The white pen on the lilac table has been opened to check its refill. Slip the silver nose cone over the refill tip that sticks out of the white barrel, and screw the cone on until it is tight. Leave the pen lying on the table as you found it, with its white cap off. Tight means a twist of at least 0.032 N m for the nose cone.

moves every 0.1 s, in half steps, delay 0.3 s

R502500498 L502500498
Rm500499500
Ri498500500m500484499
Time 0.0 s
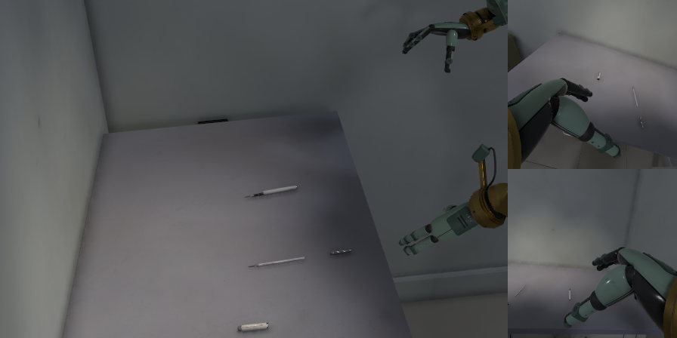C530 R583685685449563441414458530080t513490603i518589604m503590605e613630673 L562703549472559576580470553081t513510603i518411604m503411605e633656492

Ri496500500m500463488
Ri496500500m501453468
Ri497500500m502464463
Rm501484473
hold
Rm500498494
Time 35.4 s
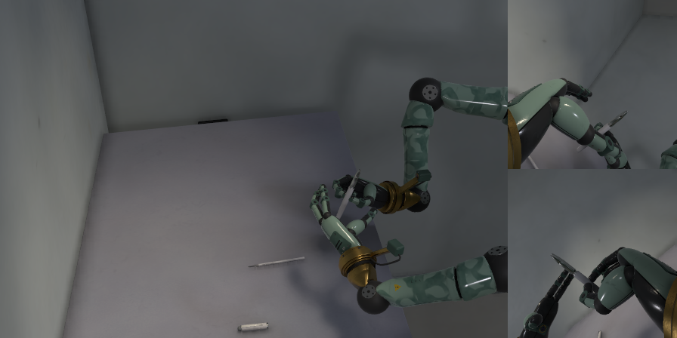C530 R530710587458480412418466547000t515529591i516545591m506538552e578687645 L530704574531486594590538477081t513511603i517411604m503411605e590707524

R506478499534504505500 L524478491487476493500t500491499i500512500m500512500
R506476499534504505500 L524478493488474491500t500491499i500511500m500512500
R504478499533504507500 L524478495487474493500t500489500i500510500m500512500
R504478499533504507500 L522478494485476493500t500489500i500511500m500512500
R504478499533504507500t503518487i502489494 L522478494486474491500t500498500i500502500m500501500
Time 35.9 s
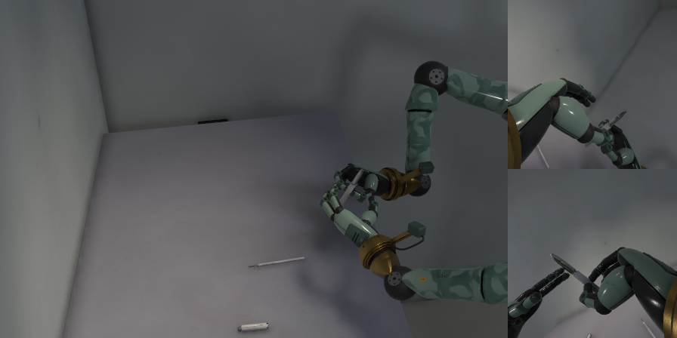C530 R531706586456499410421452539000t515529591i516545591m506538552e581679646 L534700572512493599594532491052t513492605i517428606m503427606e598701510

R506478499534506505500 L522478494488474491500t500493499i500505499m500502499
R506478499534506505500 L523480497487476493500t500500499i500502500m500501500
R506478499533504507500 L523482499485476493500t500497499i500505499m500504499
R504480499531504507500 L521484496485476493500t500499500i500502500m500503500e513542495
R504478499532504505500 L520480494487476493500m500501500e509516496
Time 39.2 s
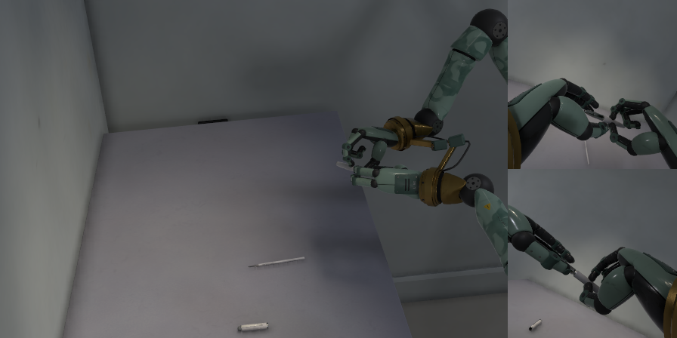C530 R533693584443556440433426495000t515530591i516545591m506538552e605650636 L540689575454528585589519542025t513480604i517441605m503442605e604705504

Lt500497500i500504500m500505500
Lt500497500i500504500m500505500
Lt500497500i500504500m500501499
Lt500497500i500505500m500500499
Lt500497500i500505500
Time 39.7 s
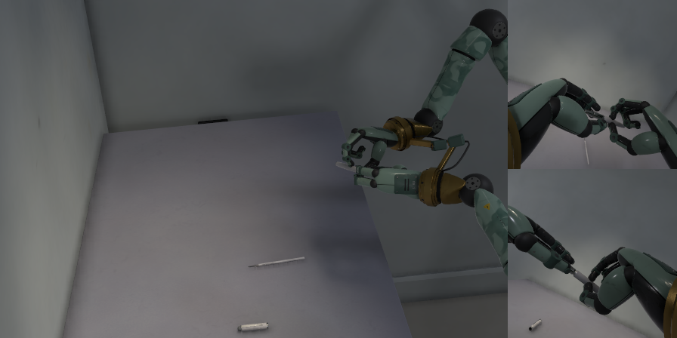C530 R533693585443556440433426495000t515530591i516545591m506538552e605650636 L540689576454528585589519542013t513475604i517448605m503450606e604705504

Lt499496500i501500500
hold
Lt500496500
Lt500496500
Lt500496500i499500500
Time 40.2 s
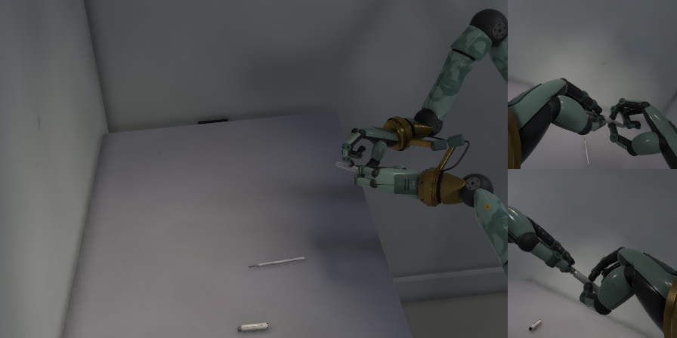C530 R533693585443556440433426495000t515530591i516545591m506538552e605650636 L540689576454528585589519542006t513470604i518452606m503451605e604705504

Lt500496500
Lt500498499i499503499
Lt501495498i500506498m500503499
Lt501495497
Lt500495498i500504499
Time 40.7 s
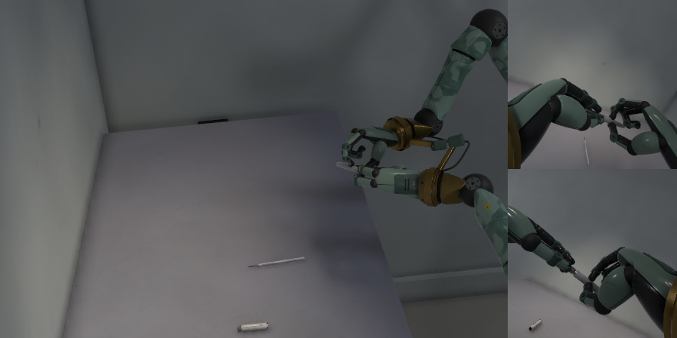C530 R533693585443556440433426495000t516530591i516545591m506538552e605650636 L540689576455528585589519542003t513466605i518451606m503450605e604705504

Lt500497499i500501500
hold
Rt503519485i501489495
L504500503497500504500
L504500503493504515500
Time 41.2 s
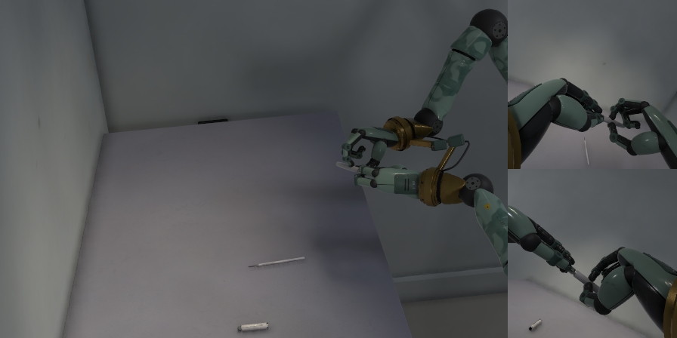C530 R533693585443556440433426495000t516530591i516545591m506538552e605650636 L540689576454528585589519542001t513465604i518454605m503451605e604705504

L502500500486510530500
Rt500511496i502486490 L502500500474514546500t499497499i499502499
Rt500511495i502485489 L504502503467520558500e515540497
L504502503467520560500t499496499i500503499
Rt502513492i503486490 L502502500480512539500t500495498m501503499
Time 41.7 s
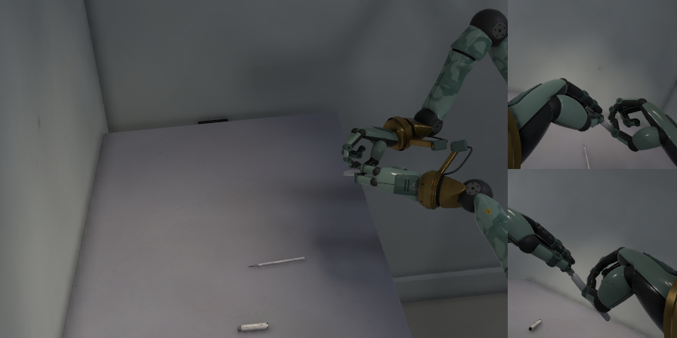C530 R533693585443556440433426495000t516536587i517544592m506538552e605650636 L540689576454527585587532537001t513465604i518454605m503451605e606707503

hold
L504498503500500502500m501504498
Rt503513492i503488490
Rt502508496i502492494m500501498 Lt499495499i499501500
Rt501503498i501497497 L502500502500500500500
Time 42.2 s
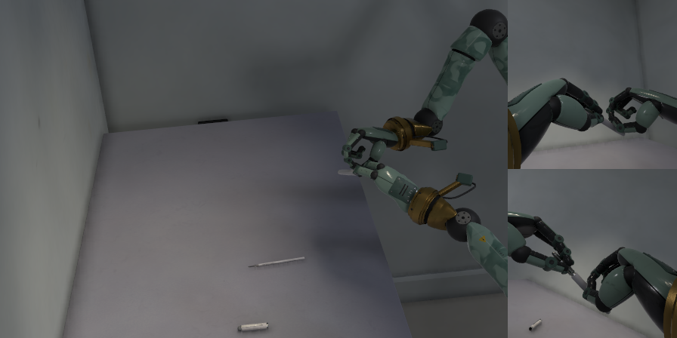C530 R533693585443556440433426495000t514536589i516541591m506538552e605650636 L540690575454528584570569515000t513465604i518456604m504450605e609714502

Rt501498501i501501500
Rt501498500m500499502 Lt499496499i500500499
Rt500498500i500500499m500498504 Lt499497499i500499500m500504499
Rm500498505
Rt500502499i500498498m500499504
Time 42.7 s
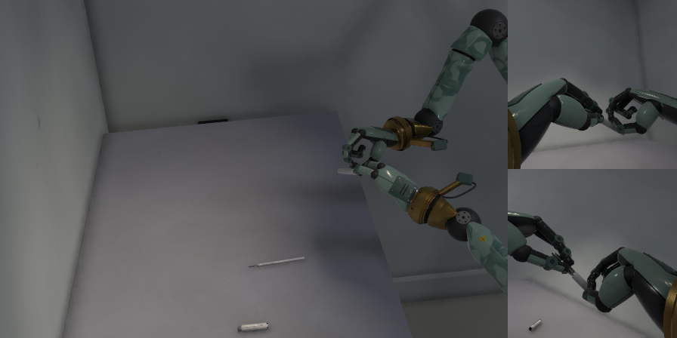C530 R533693585443556440433426495000t514535589i517543591m506539551e605650636 L540690575454528584570569516000t513465604i517456605m504450605e609715503

Rt501508496i502492495
Rt502513492i503487490m500501500
Rt502509495i503491494m500500498
R503498505t501507496i502493495
R509494508t501500499i501501499m500499501
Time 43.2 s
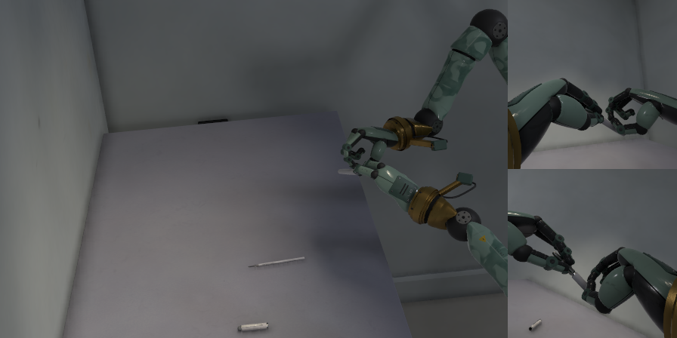C530 R533693585443556440433426495000t514534588i516543590m506537556e605650636 L540690575454528584570569516000t513465604i517454605m504450606e609715503

R511494515t500490501i499512501m499500504
R507504524496504497500t500484503i499518502
R502510529495508495500t499486503i498515502m500500505
R500512529497508493500t500493501i499507501m500500505
R501508523t500499500
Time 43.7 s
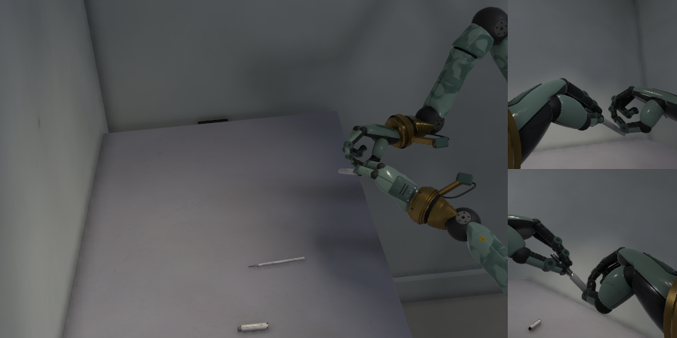C530 R534692586443556440433426495000t515533588i516545590m506536556e606649638 L540690575454528584570569516000t513465604i517454605m504450606e609715503

R503504513498502498500
Rt500501500i500499500
hold
Rt500501500
hold
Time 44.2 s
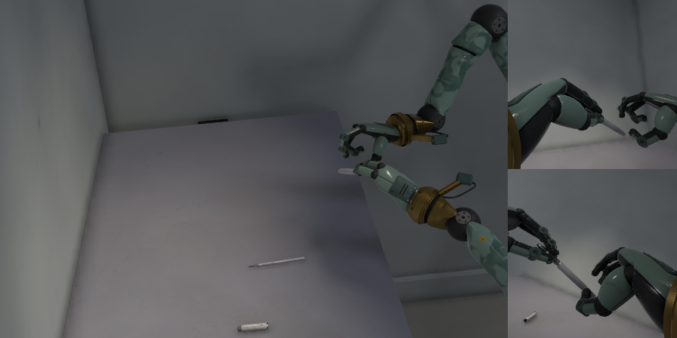C530 R534695592443557441429429500015t514520591i515559592m505537562e606649641 L540690576454528584570569516000t513465604i517454605m504450606e609715503

Rt501498505i499504507m500500507
Rt500487512i500516512m499506523
Rt500475513i502526511m498529538
Rt499473508i503524505m498548534
Rt498480501i503513501m499540520
Ri502506499m500529504
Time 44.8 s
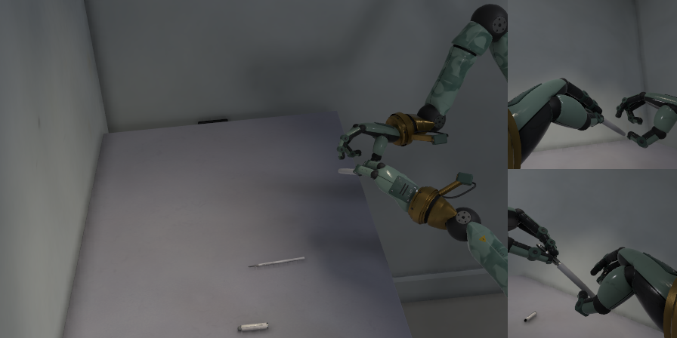C530 R534695592443557441429429500026t515514599i514569602m505538578e606649641 L540690575454528584570569516000t513465604i517454605m504450606e609715503

hold
hold
hold
hold
hold
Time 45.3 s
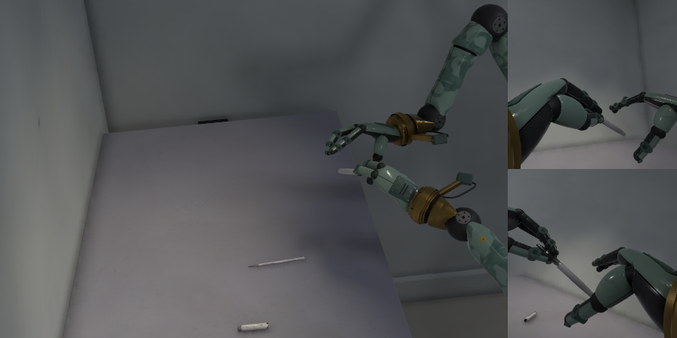C530 R534695592443557441429429500080t513490603i518587605m503588605e606649641 L540690575454528584570569516000t513465604i517454605m504450606e609715503

hold
Lt498497499m500504498
hold
hold
hold
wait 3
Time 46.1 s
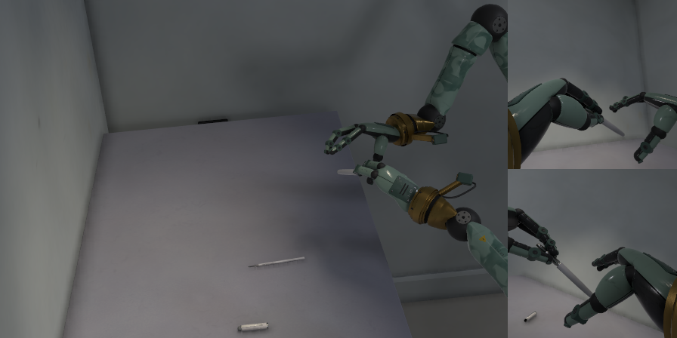C530 R534695592443557441429429500080t512489603i518587605m503589605e606649641 L540690575454528584570569516000t512465604i517455605m503450605e609715503

Lt499496498
hold
hold
Lm500505498
Li500501500
hold
